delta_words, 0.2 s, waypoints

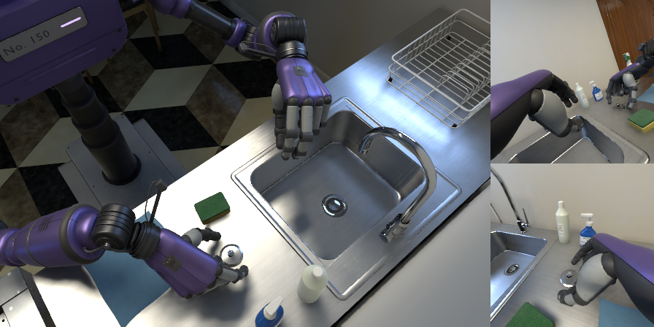R -77 1030 331, 46 81 37, 63 0 -77, 66, tips 26 17 218, 26 142 220, 11 76 130, -18 71 115, -38 68 104. L 89 875 586, -11 78 -62, -28 57 77, 55, tips 26 -41 218, 42 -123 220, 11 -123 219, -17 -71 115, -37 -69 104. Camera 1232, -2 85 52, 100 3 0

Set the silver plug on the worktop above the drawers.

R left 17 up 34 tipaway 0 close 3t500503501i500500500m500500500r500500500l500500500 L right 0 open 1t500500500i500500500m500500500r500500500l500500500
